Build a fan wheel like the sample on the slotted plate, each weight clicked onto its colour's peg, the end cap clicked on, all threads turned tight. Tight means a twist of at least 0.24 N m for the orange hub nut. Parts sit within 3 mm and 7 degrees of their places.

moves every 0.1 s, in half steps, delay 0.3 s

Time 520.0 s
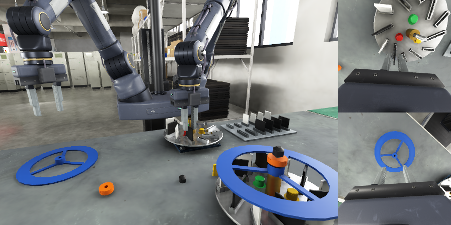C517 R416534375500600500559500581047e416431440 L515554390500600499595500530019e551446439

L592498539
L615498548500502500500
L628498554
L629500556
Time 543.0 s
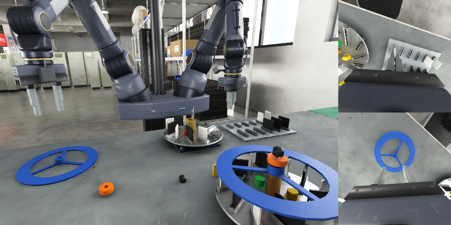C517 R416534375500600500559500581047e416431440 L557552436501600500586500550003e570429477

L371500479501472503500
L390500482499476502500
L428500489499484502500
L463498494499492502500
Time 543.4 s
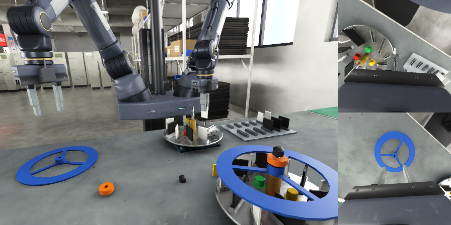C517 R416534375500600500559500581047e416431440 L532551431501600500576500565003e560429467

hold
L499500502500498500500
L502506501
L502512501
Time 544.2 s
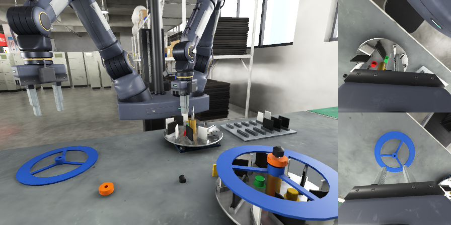C517 R416534375500600500559500581047e416431440 L515553428500600500567500574003e548430460

L498502503
L498504503
L498508503500502500500
L501510503
L501512503
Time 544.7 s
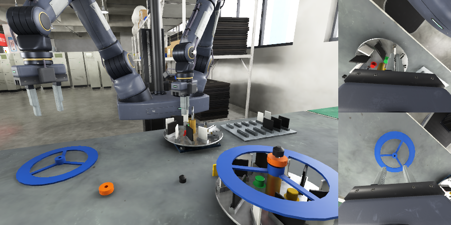C517 R416534375500600500559500581047e416431440 L515554428500600500567500574003e547431459

L502512501
L502512501
L502508501
hold
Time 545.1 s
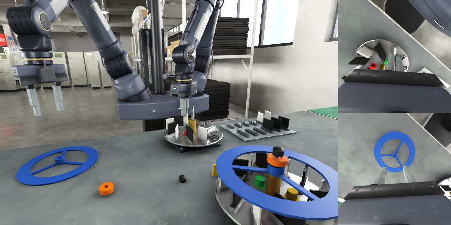C517 R416534375500600500559500581047e416431440 L514556429500600500568500574003e546432457

L501500503
hold
hold
L501500503500500500516
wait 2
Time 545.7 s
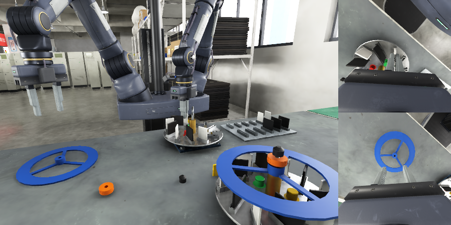C517 R416534375500600500559500581047e416431440 L514557428500600500568500574003e545432456

hold
L502498501
hold
hold
hold
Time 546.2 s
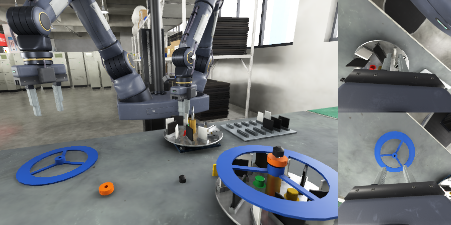C517 R416534375500600500559500581047e416431440 L514558429500600500568500574019e545432456

L501492503
L501480503
L503466502
L509458501
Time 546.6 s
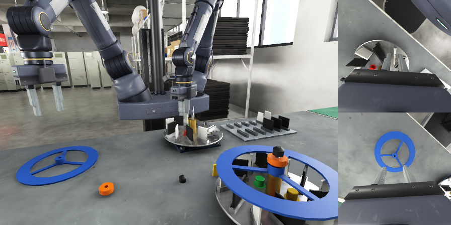C517 R416534375500600500559500581047e416431440 L514557428500600500568500574019e545432456

L524464500500504500500
L556480497500510500500
L591494495500518500500
L622500492500522500500
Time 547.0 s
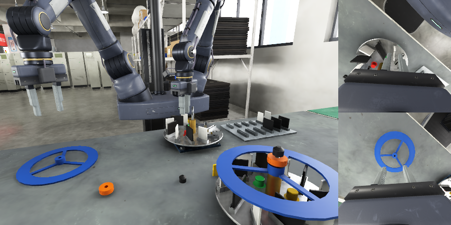C517 R416534375500600500559500581047e416431440 L515551428500600500568500574019e550429463

L635500491500526500500
L643500490500528500500
L642498489500528500500
L644498488500528500500
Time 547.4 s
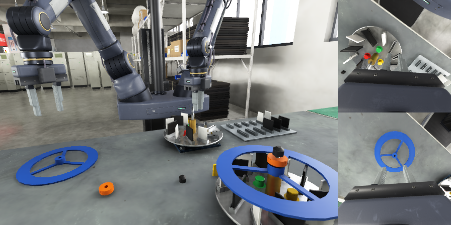C517 R416534374500600500559500581047e416431440 L531549427500600500575500566019e559429467

L645498491498528499500
L645500491498528499500
L638500491499528497500e548522511
L623500491501526498500
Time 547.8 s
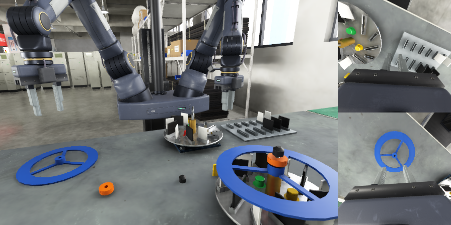C517 R416534375500600500559500581047e416431440 L560549425499600500586500550019e573431474

L597498494500520500500
L561498496498512499500
L527506499499506497500
L508522498
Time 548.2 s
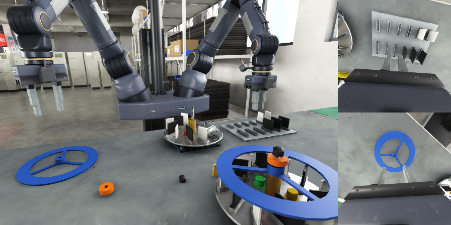C517 R416534375500600500559500581047e416431440 L588549423500600500594500533019e582435477

L501532498
L499532502
L498522503
hold
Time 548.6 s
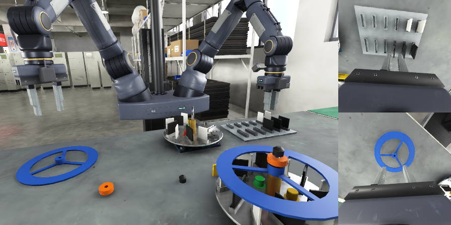C517 R416534375500600500559500581047e416431440 L597551422500600500596500528019e585437476

L499502502
hold
hold
L500508500
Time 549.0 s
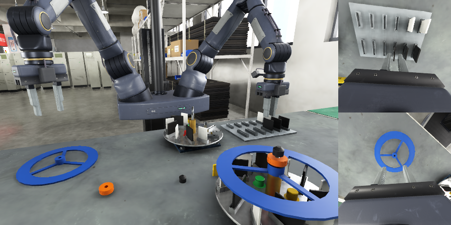C517 R416534375500600500559500581047e416431440 L597556422500600500596500528019e587439473

L500518500
L500530500
L501532503
L499526502
L499518502499500502481
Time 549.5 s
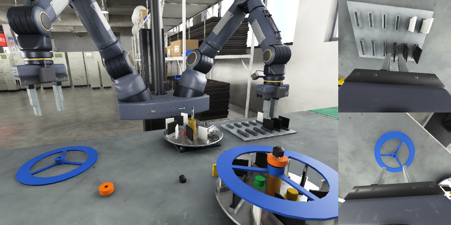C517 R416534375500600500559500581047e416431440 L597559422500600500596500528019e587440472

hold
hold
hold
hold
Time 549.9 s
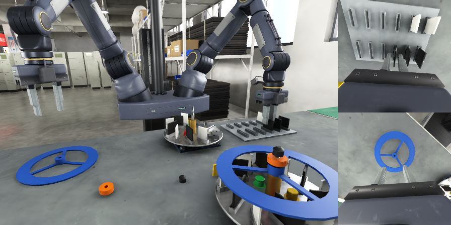C517 R416534375500600500559500581047e416431440 L597564422500600500596500527018e589443469

L501486503
L499468502
L497446501
L492434497500496500500
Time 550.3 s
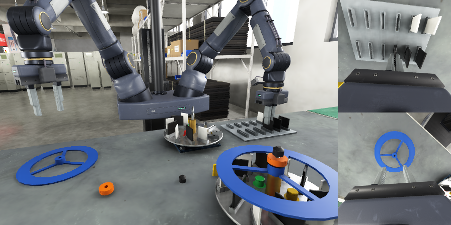C517 R416534375500600500559500581047e416431440 L597563422500600500596500527003e589443469

L471450489500486500500
L443474477500472500500
L409494463500456500500
L383498451500442500500
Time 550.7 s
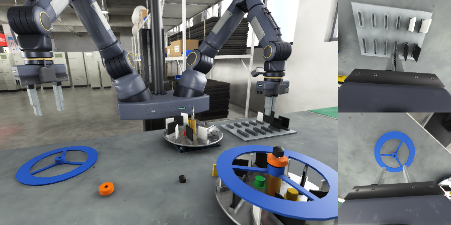C517 R416534375500600500559500581047e416431440 L596553421500600500595500530003e586439474

L368500445500434500500
L363500444500432500500
L363498444500432500500
L366498444499432502500
